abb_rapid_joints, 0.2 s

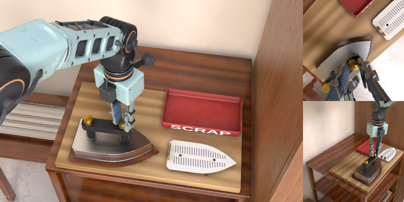R joints 37 31 30 101 -19 53 -168, 510 -125 914, 0 0 -100, -20 -98 0, 23. Torso joints 308. Base. Camera -1 -439 1751, 56 26 -79, 43 -90 1
MoveAbsJ [37.2,31.0,29.7,100.5,-18.7,53.1,-168.2], vmax, fine, tool0;
g_MoveTo 23.4;
Set_torso [308.3];
Set_base [0.0,0.0,0.0];

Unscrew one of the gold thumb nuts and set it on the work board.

MoveAbsJ [38.9,31.3,32.0,100.1,-19.4,54.2,-169.9], vmax, fine, tool0;
g_MoveTo 12.6;
Set_base [0.0,-0.1,0.0];
